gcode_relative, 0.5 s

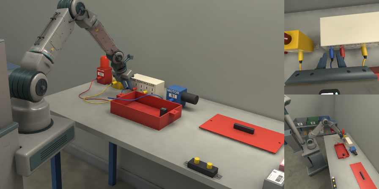R 707 -119 849, 48 -13 -87, -27 -96 -1, 31. Base. Camera -874 -802 1470, 87 33 -36, 37 -93 5

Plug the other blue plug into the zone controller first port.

G91 G1 X-50.0 Y13.8 Z67.0
